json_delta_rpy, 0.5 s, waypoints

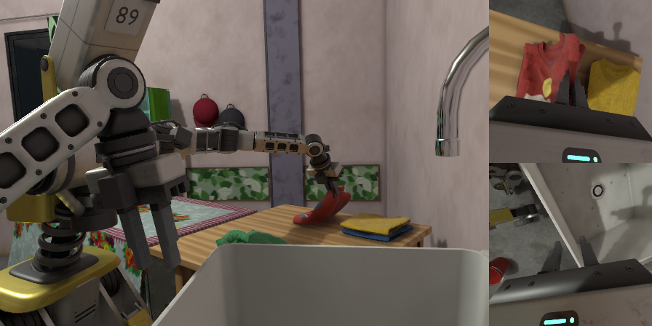R 357 -234 232, 15 9 -98, 99 -4 14, 34. L 396 756 115, 22 50 -84, 94 -33 5, 7. Base. Camera 642 -620 400, -39 91 -12, 92 38 -5

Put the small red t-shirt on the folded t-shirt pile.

{"right": {"position": {"x": 0.0, "y": -0.2, "z": -0.1}}, "left": {"position": {"x": 107.7, "y": -38.8, "z": 21.9}, "rotation": {"roll": 5.3, "pitch": -5.1, "yaw": 0.2}}}
